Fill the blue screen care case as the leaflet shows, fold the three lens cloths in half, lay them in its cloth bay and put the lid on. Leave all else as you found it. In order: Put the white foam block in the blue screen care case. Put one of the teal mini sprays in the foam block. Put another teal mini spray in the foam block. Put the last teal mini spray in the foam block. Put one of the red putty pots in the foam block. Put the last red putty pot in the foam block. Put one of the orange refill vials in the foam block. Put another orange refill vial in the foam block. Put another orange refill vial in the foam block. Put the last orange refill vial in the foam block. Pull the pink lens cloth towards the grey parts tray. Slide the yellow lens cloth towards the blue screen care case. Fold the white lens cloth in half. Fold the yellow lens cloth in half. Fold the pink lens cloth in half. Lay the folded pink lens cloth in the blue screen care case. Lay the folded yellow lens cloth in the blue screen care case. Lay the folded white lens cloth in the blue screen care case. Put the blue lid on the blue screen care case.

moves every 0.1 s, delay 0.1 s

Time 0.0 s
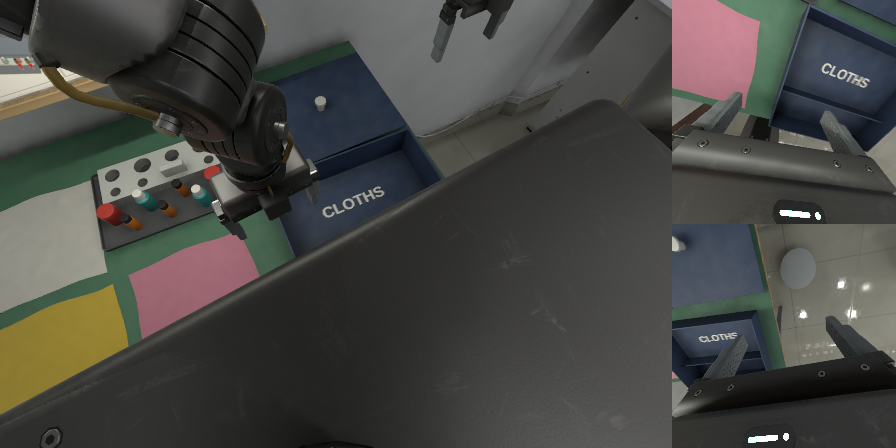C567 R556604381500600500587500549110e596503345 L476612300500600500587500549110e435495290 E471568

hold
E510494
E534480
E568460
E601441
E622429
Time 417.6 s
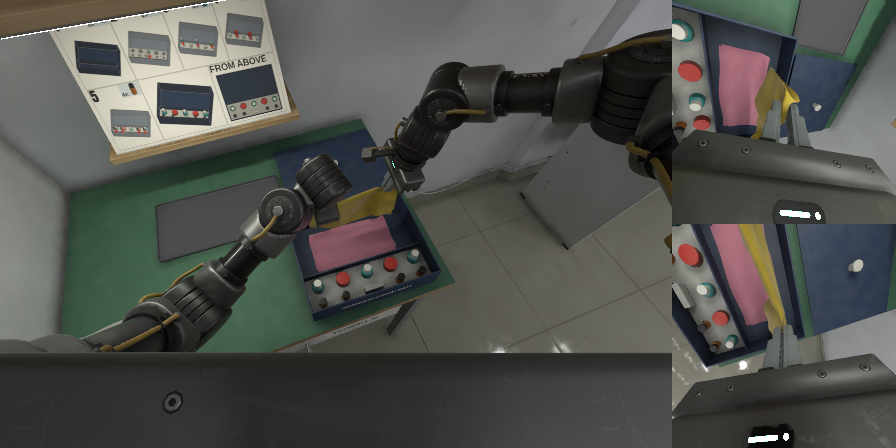C559 R529654366484597517470479593002e589558330 L488654353491592539472460587010e438631284 E500560

R501504496 L501504496
R502508492 L502508492499500500500
R503513487 L503514487498500499500e495504494
R505517483 L505517483497500499500
R506519480 L506520480497500499500
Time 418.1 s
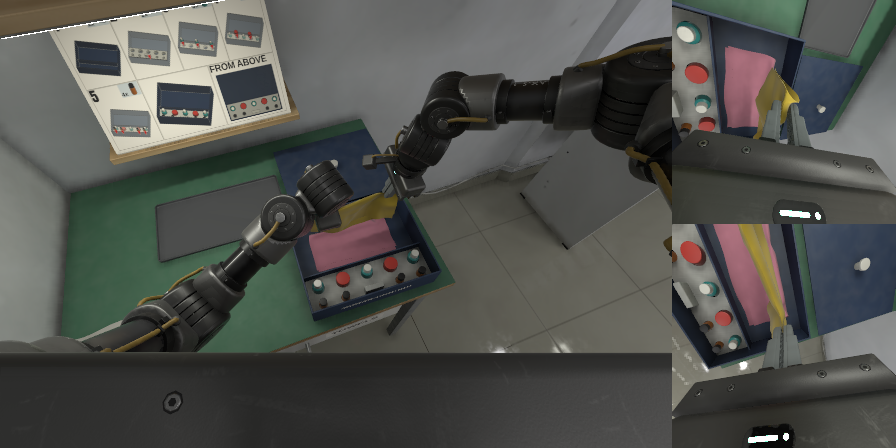C559 R530657363484597517470479593002e590560329 L489657350492592538472462588010e437632283 E500560

R507520479500499500500 L506519480497499499500
R506519480 L506519480497499499500e495504491
R506518481 L506518481497500499500
R505516483 L505517483
R505516484 L505516484498500499500
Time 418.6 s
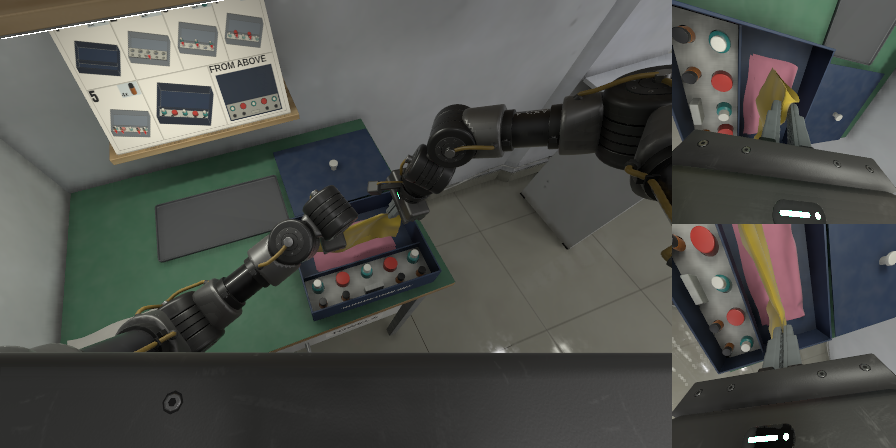C559 R532666354483597517470479593002e594567327 L492666341493594533471466589010e435634279 E500560

R504514487 L504514487498500499500
R504513490 L504513489497500499500
R503511492 L503511493497500499500
R502510494 L502510495
R501506497 L501506496
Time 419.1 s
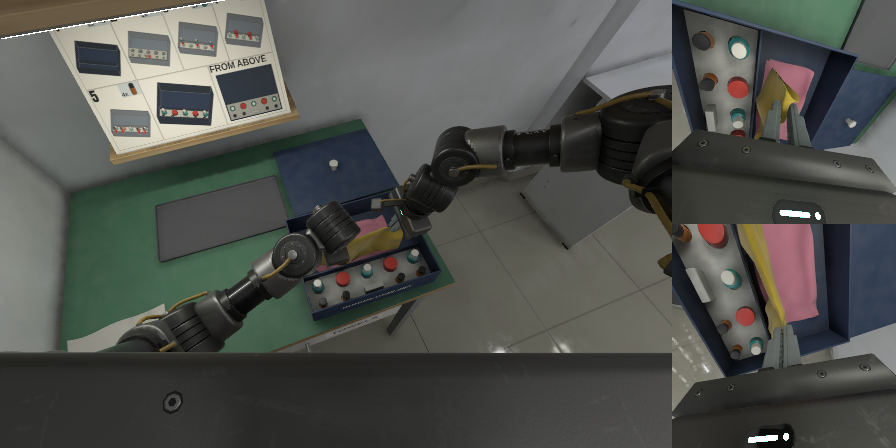C559 R534672349483597517470479593002e597572325 L494672336494595530470470591010e435636275 E500560

L500503498
hold
hold
hold
hold
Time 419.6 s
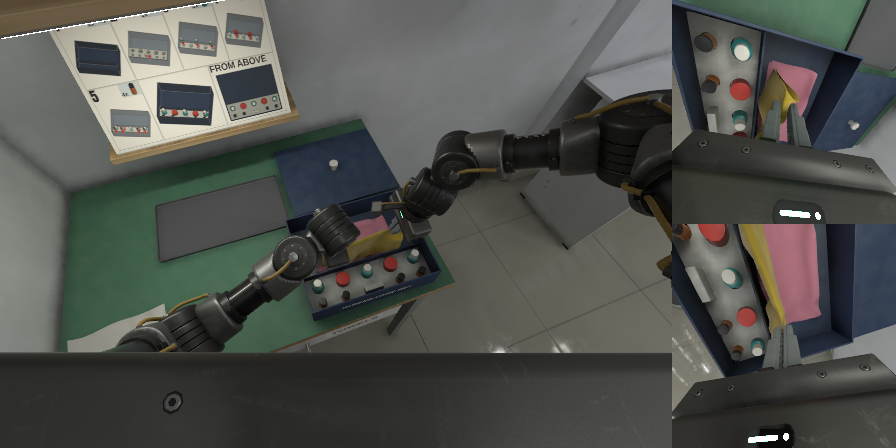C559 R535674348483597517470479593002e597573324 L494674335494595529470470591010e435636274 E500560

hold
hold
hold
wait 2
R499501500 L500500500499500500500
R498504503 L499503504
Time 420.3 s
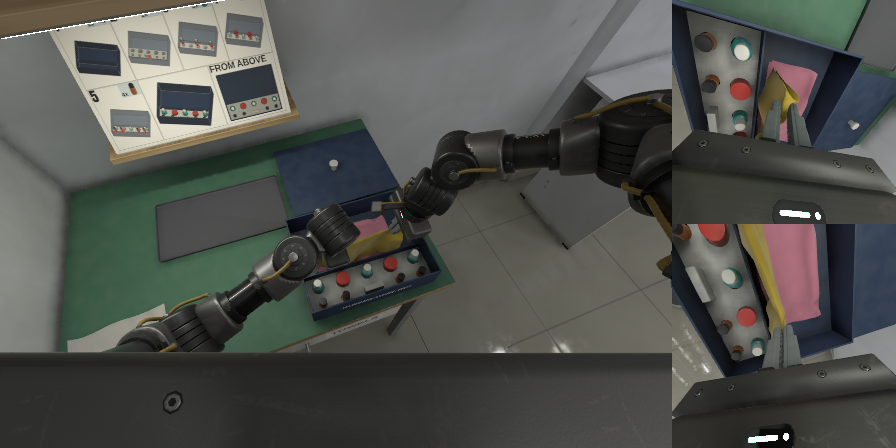C559 R534674348483597517470479593002e597573324 L494674335494595529470470591010e435636274 E500560

R497508508 L497507508498500499500
R496511512 L495511512497500499500
R495513515e487505503 L495514514496500499500
R495515516499500500500 L494516516497500499500
R495516517499500499500 L495516517498500499500
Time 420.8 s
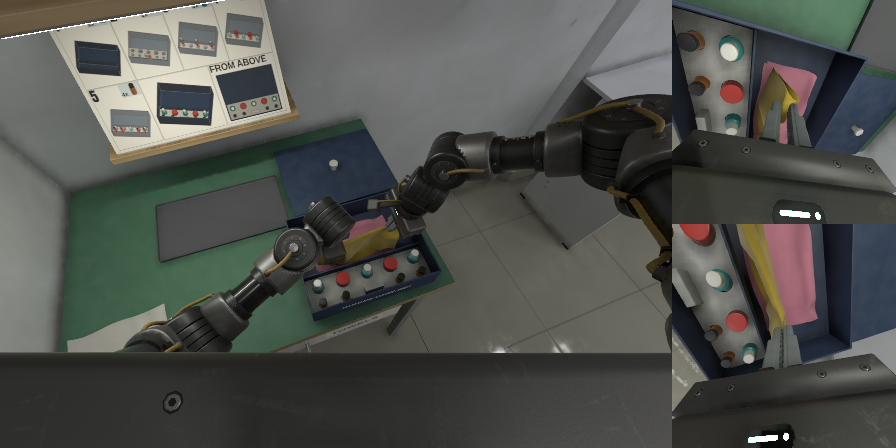C559 R533678353483597516470479593002e594575325 L493678340495597525470475592010e439637273 E500560

R495517517 L494517517498500499500
R494517517499500499500 L494516517497500499500
R494517517 L494517517497500499500
R494517517498500500500 L494516517498500499500
R495516516 L494516517498500499500
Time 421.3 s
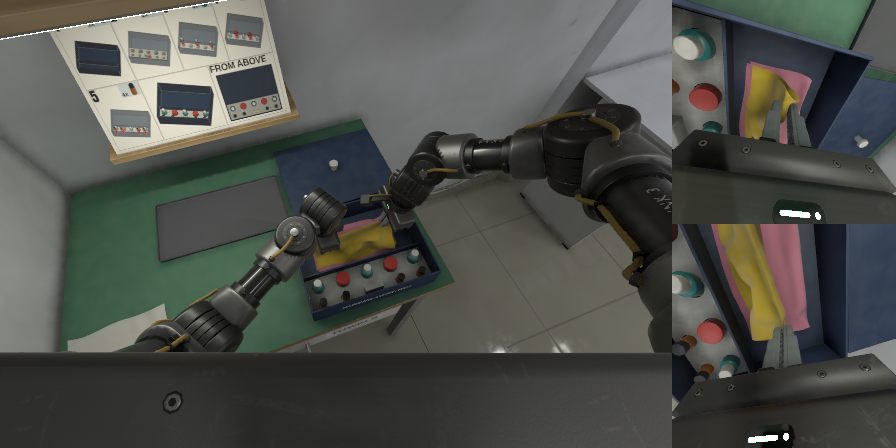C559 R530686361484598514469482593002e584580326 L490686348497598520470480593010e443635275 E500560

R494515517 L495515516
R495515516500501499500 L495515516499500499500
R495515516 L495515516499500500500
R495515516 L494515516
R494515515499500500500 L494514515499500500500
